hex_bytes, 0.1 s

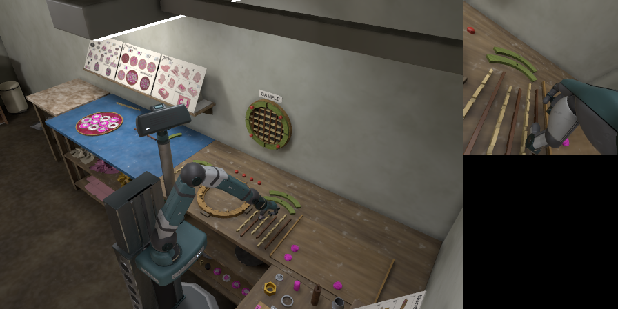R 178 1293 1216, 0 100 0, 90 0 43, 29, tips 16 16 107, 16 78 108, 7 43 74. Base. Camera 1393, -1 59 81, 100 1 0

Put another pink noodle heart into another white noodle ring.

77E82080D8007FF842B0F800800800800800800800800800800800800
